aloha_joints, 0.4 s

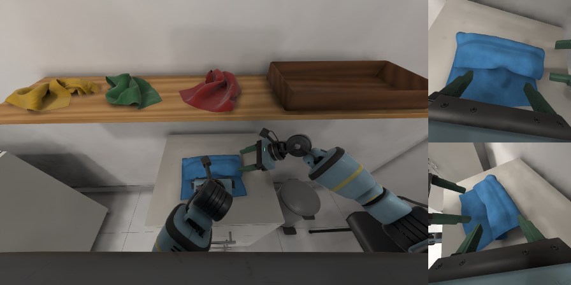R joints 63 42 -49 100 -93 57 -45, 514 -113 839, 15 75 -64, 98 -20 0, 77. L joints 34 -5 -46 117 -25 -97 39, 437 5 822, 63 1 -78, 2 -100 1, 110. Torso joints 418. Base. Head 0 49. Camera 186 0 1323, 66 0 -75, 0 -100 0
[0.590, -0.089, -0.809, 2.037, -0.441, -1.700, 0.672, 1.00, 1.107, 0.728, -0.848, 1.740, -1.615, 1.002, -0.784, 0.70, 0.418, 0.000, 0.000, 0.000, 0.002, 0.851]

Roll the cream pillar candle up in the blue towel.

[0.696, -0.150, -0.733, 1.958, -0.377, -1.759, 0.631, 1.00, 1.027, 0.839, -0.800, 1.825, -1.623, 0.925, -0.712, 0.70, 0.419, 0.000, 0.000, 0.000, 0.002, 0.849]
